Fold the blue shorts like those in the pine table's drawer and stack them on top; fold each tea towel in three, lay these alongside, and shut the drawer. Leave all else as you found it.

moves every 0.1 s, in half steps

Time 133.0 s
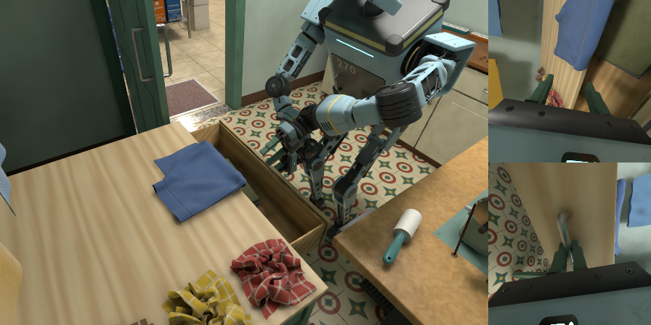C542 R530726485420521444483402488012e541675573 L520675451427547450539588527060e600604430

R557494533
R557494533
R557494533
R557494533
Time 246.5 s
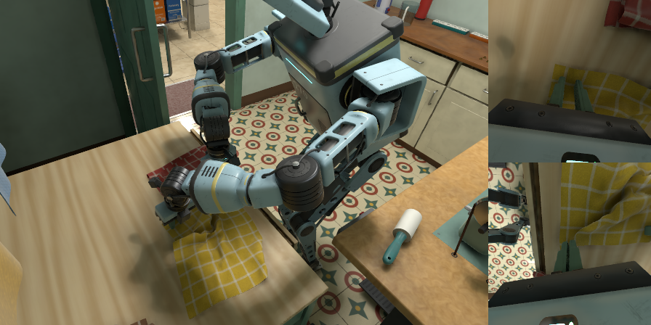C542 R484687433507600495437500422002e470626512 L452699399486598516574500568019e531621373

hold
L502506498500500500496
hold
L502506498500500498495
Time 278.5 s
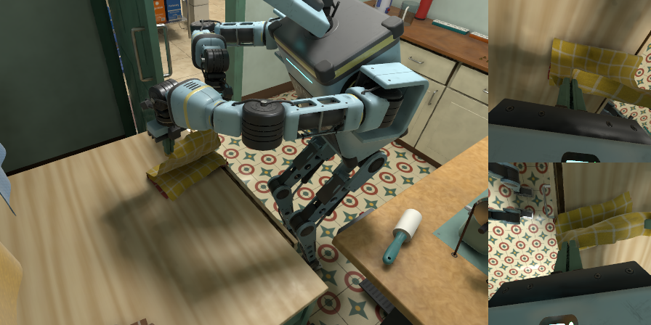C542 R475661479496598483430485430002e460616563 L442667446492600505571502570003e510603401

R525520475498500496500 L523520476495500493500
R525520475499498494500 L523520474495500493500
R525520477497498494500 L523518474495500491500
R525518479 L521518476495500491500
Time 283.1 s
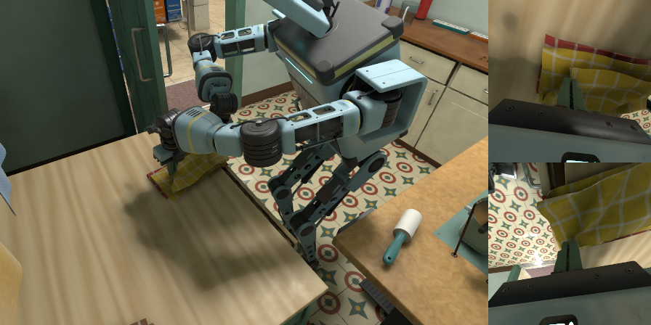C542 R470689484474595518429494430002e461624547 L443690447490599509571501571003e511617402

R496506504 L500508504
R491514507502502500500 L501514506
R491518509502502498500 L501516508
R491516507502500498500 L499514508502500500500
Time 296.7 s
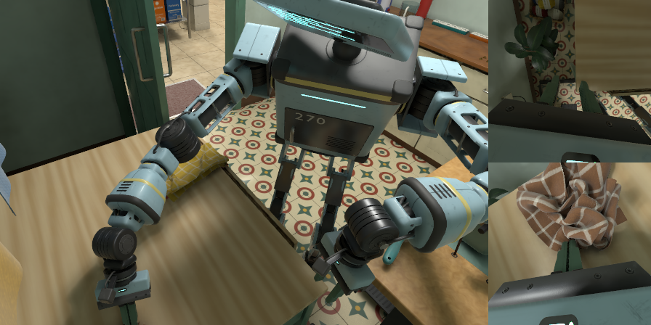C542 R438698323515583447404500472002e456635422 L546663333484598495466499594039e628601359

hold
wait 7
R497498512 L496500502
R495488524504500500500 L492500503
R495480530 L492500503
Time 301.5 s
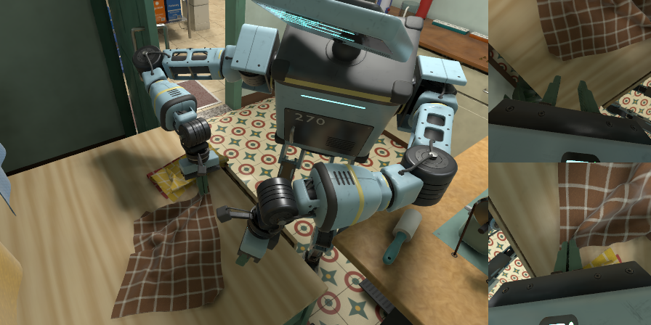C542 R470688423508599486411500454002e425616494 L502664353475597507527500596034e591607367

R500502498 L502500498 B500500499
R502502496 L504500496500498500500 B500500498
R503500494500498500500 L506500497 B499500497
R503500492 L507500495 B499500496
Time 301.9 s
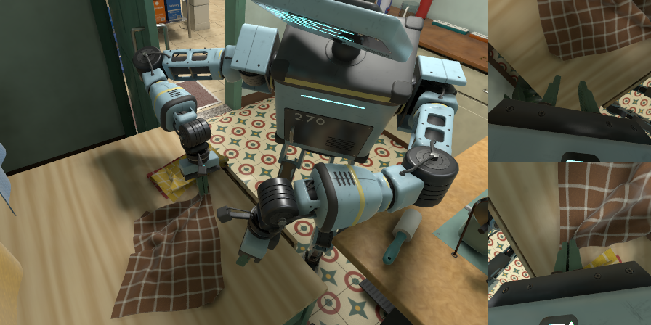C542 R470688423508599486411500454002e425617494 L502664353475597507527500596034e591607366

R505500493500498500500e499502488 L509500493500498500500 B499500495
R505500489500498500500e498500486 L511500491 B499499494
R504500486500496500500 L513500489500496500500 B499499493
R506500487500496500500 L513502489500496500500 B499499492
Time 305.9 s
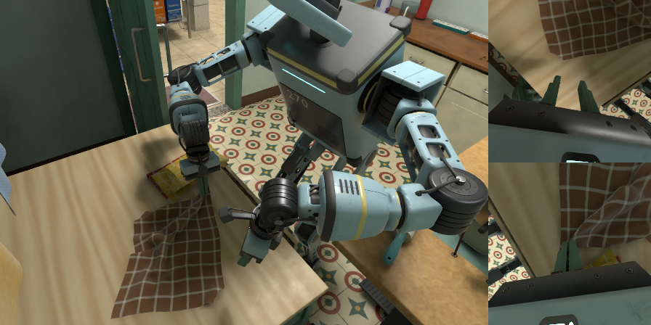C542 R471688423508599486412500453002e449637505 L503664353475597507526500596034e594604348

R521500456500490500500 L544500469500490500500 B496499475
R521504460500490500500 L544504469500490498500 B496499476
R521498460500490502500 L544498469500490500500 B496499476
R519498460500490500500 L542500471500490500500 B497498477
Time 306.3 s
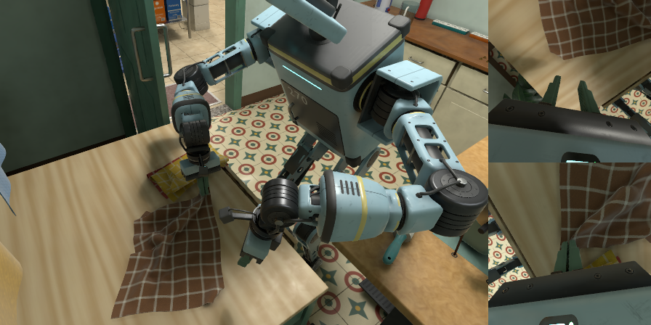C542 R471688423508599486412500453002e454636506 L503664352475596507526500596034e594605347

R517500460500492500500 L539502472500492500500 B497498478
R517500462498492500500 L537502472500492500500 B497499478
R518500464498492500500 L539500472500492500500 B497499478
R518498464500492500500 L539498472500492500500 B497499479
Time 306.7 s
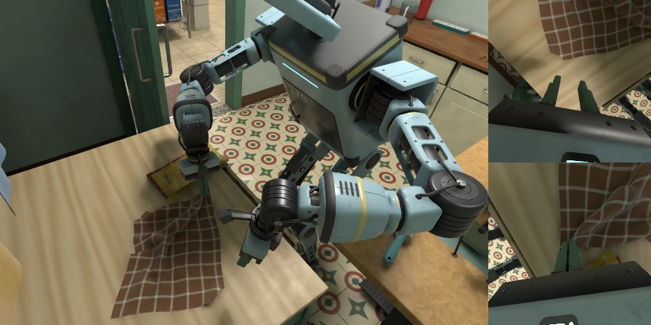C542 R471688423508599485411500454002e459636507 L503664352475596507527500596034e594605347

R516500464500492500500 L535500474500492500500 B497499480
R516500466500492500500 L533500476500492500500 B497499481
R516500468500492500500 L533500476500492500500 B497499481
R516500470500492502500 L533500478500492500500 B497499482
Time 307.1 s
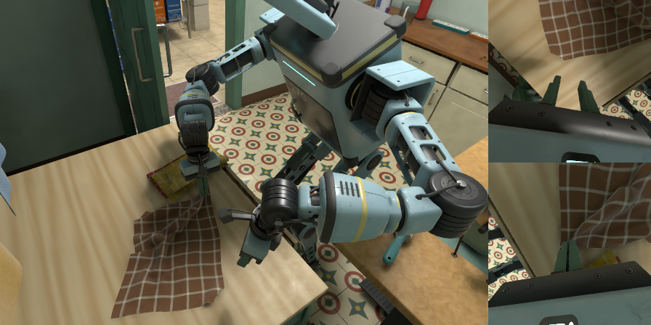C542 R471688422508599486411501454002e464635507 L503664352475596507526500596034e594606347

R513500471500492502500 L531500477500492498500 B497499483
R513500471500494500500 L531500479500494498500 B497498484
R513500473500494500500 L528500481500494500500 B498499484
R511500475500494500500 L526500481500494500500 B498499485
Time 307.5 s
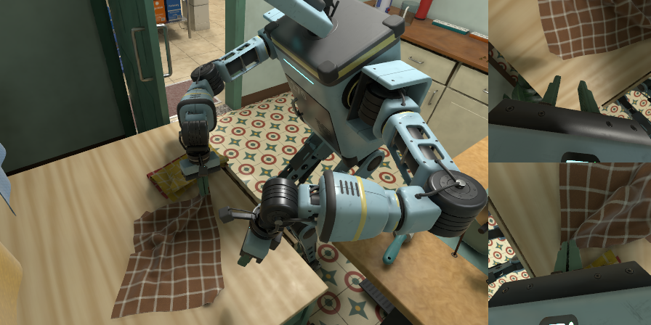C542 R471688423508599485411500454002e469635508 L503664353475597507526500596034e594606348

R511500475500494500500e507492475 L524500481500494500500 B498499486
R511500477500494500500 L522502482500494500500e522498501 B498499487
R510498481500496500500 L522500484e524492501 B498499488
R508498481500496500500 L518498486500496500500 B498499489
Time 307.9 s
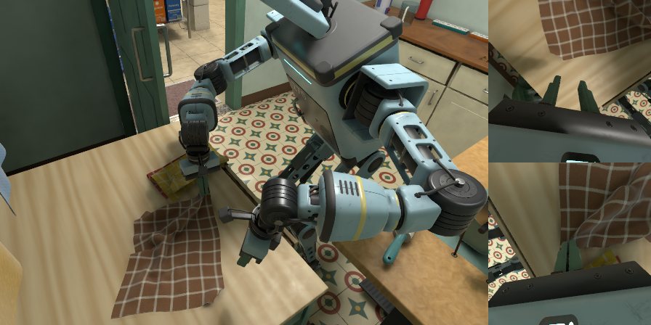C542 R471688423508599486411500454002e472633508 L503664353475597507527500596034e594605348

R508500483500496500500 L517500488500496500500 B499500490
R508500483500496500500 L516500488500496500500 B499500491
R506500485500496500500 L514502487 B499500492
R505500489 L513500491500498500500 B499499493
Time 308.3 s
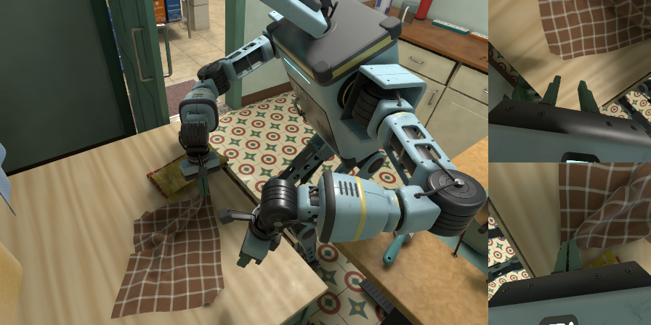C542 R471688423508599486411501454002e474633507 L503664352475597507526500596034e593606348

R505500491500498500500 L511498493500498500500 B499499494
R503500492500498500500 L509500495 B499500495
R503500494 L507500495500498500500 B499500496
R503500494 L505500494
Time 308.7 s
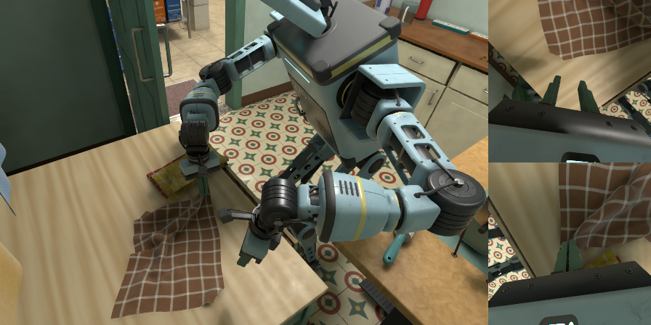C542 R471688423508599486411500454002e476633507 L503664353475597507526500596034e593606349

R502500496 L502500498 B500500499
hold
hold
R500500500500498500500
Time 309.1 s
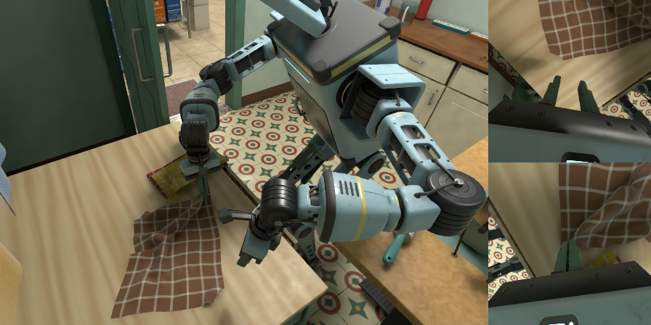C542 R471688423508599486411500454002e476633507 L503664352475597507527500596034e594606349

hold
L500500500
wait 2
R520498502500504500500 L480500514500510500500
R540494503500508500500 L459500527500520502500
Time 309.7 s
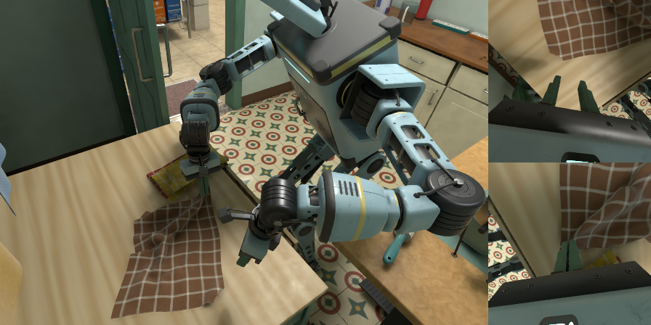C542 R472688423508599486411500454002e476633507 L502664353475597508529500596034e592606348

R548494504502510500500 L448502532502524502500
R546494503502512500500 L450502532502524502500
R548494504502512500500 L450502530500522502500
R548492504500510500500 L450500530500522502500
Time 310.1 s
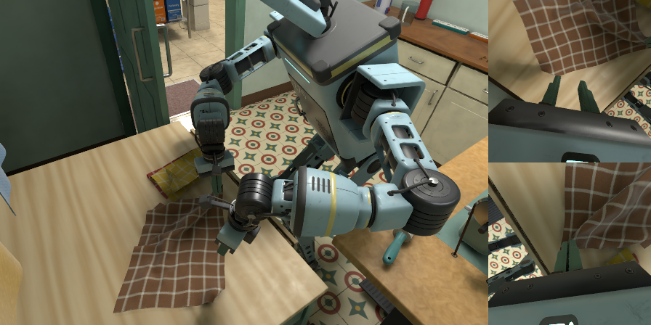C542 R481687423506599486408500461002e476635508 L492664359475596513544499590034e581606348

R548492504500510500500 L450500532502524502500
R546494503502510498500 L450502532502524502500
R546494503502512498500 L450502530500524502500
R548494504502512500500 L450500530500524502500e446492512
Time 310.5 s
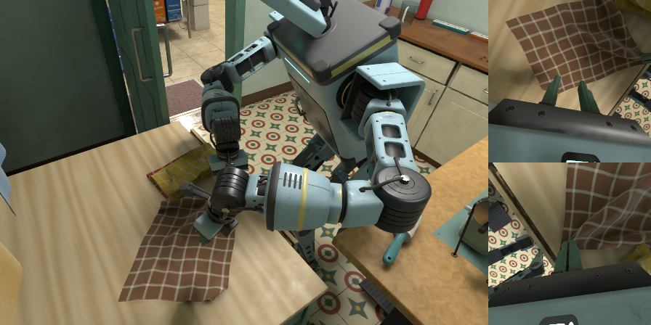C542 R492685424505599486405501470002e477636508 L480665367477596518561499580034e569606350

R548494504500510500500 L452500533502522502500
R548492504500510500500e505500491 L452500533502522502500
R546492503502510500500 L452504531500524502500
R542494503502510500500 L455502527500522502500
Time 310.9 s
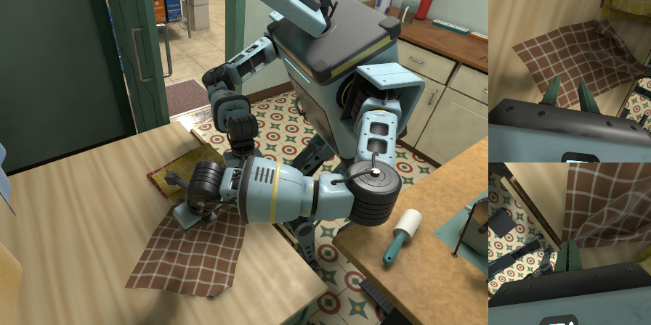C542 R502683425503599486403500477002e479637506 L469665373480595523573500568034e557606353

R528496501 L472500519
R510498501500502500500 L491500507500504500500
hold
L500500500
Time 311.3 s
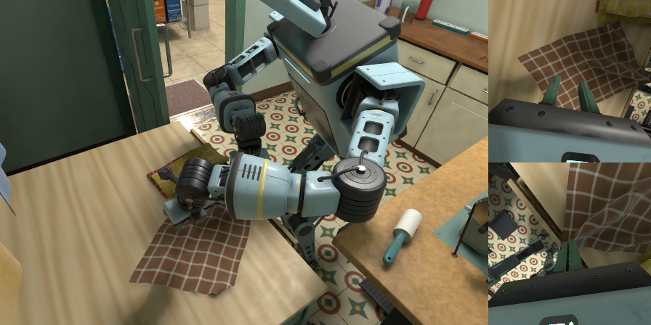C542 R506683425503599487402500480002e480637505 L466665376481595524577500563034e553606355

hold
hold
hold
R502500500490510501500 L500504520498510500500
R502500502482520500500 L497508540496520498500
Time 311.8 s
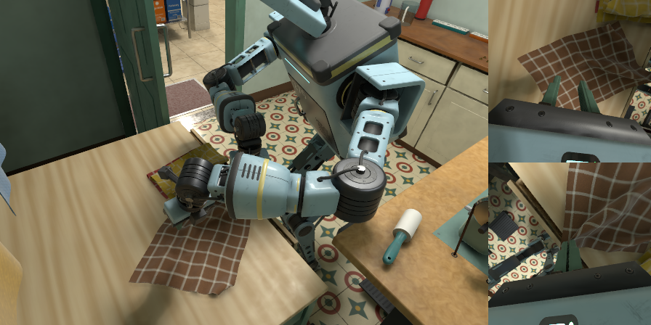C542 R506683425503599486402500481002e479638506 L466665376481595524578500563034e552606355

R500498504478524499500 L496510552494524497500
R498498504476522499500 L496510550494522497500
R500498504476522499500 L498510550494522497500e474496513
R502498504478522499500 L498510548496524498500e472494515
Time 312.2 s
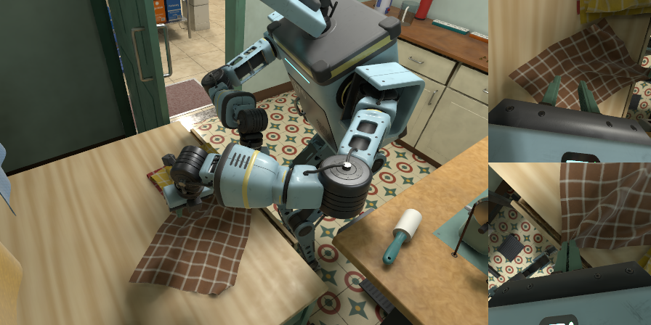C542 R506683426498594467400498500002e477643514 L465668388487597523588501547034e546607358

R500498504478522501500 L498508550496524498500
R500496504478522501500 L496510550494524497500
R499498506478524499500 L498512550494524497500
R500498504478522499500 L498512550494522497500
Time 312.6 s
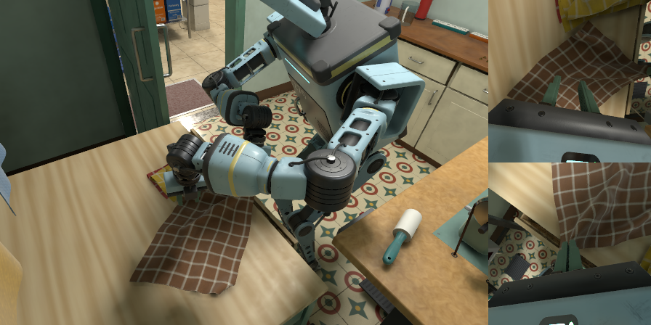C542 R506682427491588453401499517002e477649520 L464670399493598521595500530034e540607361

L502520555492522499500
R500498500496504502500 L503532559490526499500
R498498500 L505538561490526499500e467506526
L507538561490524499500e467506528
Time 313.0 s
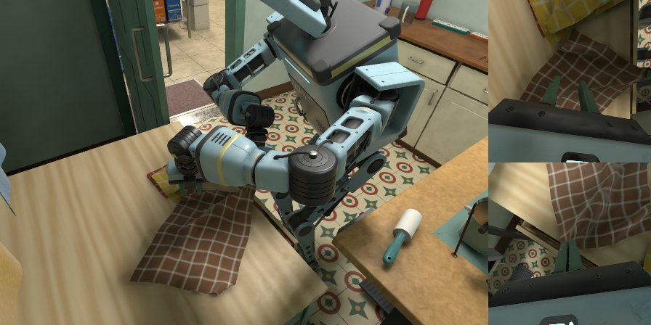C542 R506682427488585448403500522002e478651522 L465676411498599516599500513034e533608367

L507538563490526501500e464508532
L507538565490526501500
L505538563490524499500
L506534557490524499500
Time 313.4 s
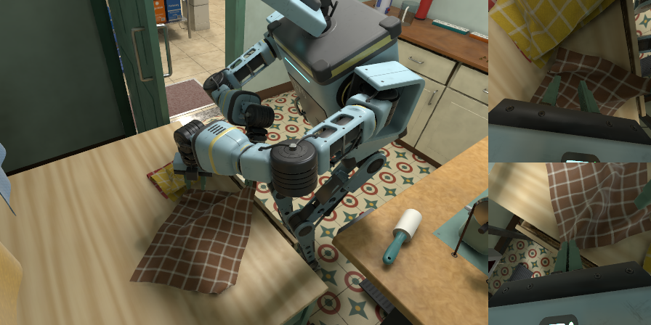C542 R506682427488585448403500522002e478651523 L466684424500600508600500494034e525611374

L504522535
L503508512498506500500
hold
hold
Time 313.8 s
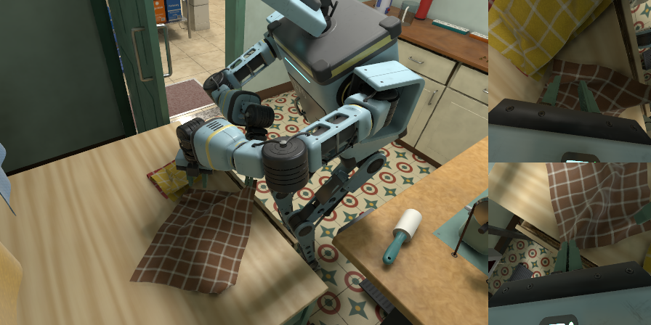C542 R506682427488585448402500522002e478651523 L467687429501600505599500486034e522612377

L495514506
L495530511
L494538515
L494534513500498502500
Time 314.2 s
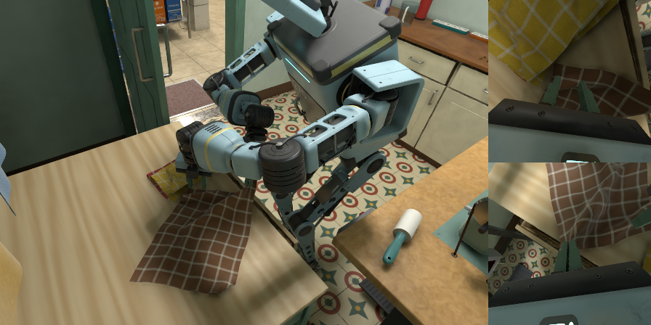C542 R506682427488585448403500522002e478651523 L466692431501600505599500486034e521615379

L495528507
L498520504e495502506
L500516502e495502506
L500514500
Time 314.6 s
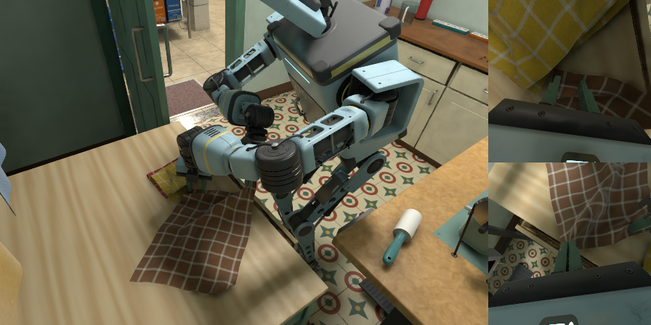C542 R506682427488585448403500522002e478651522 L465696432500600505599501487034e520617381

L500510500
hold
hold
hold
L500500498
